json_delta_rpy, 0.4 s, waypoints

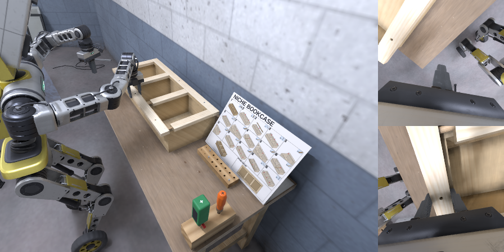R 488 107 155, 0 0 -100, 100 4 0, 44. L 329 298 252, -1 0 -100, -82 -57 1, 0. Base. Camera 255 -919 810, 37 65 -66, 87 -49 1

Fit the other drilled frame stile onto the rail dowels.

{"right": {"position": {"x": -2.1, "y": -1.1, "z": -0.5}, "rotation": {"roll": -0.1, "pitch": -0.3, "yaw": 0.0}, "grip": 0.31}, "left": {"position": {"x": 0.4, "y": 0.1, "z": -0.1}}, "base": {"forward": 0.3, "left": 0.1, "turn_left": 0.0}}
